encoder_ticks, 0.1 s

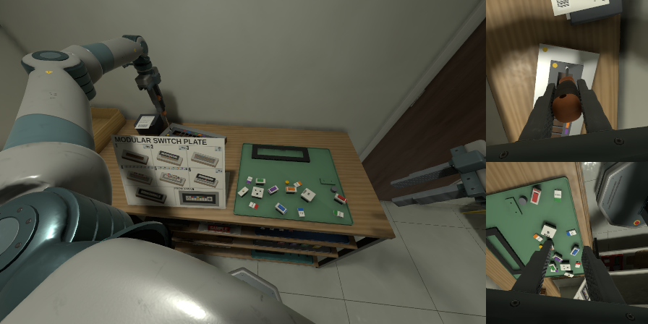R joints 102 63 -97 120 -69 70 -36, 506 -230 283, 0 43 -90, -100 0 0, 46. L joints 100 63 -111 47 -78 84 97, 604 743 206, 0 0 -100, 91 42 0, 32. Torso joints 770. Base. Head 27 50. Camera 124 36 671, 57 29 -77, 45 -89 0
3213,2762,945,3415,1263,2839,1643,46,3188,2766,783,2577,1158,3006,3151,32,770,0,0,2048,2355,2616

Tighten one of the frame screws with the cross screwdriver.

3213,2762,945,3415,1263,2839,1643,46,3193,2765,773,2576,1163,3004,3604,23,770,0,0,2048,2355,2616
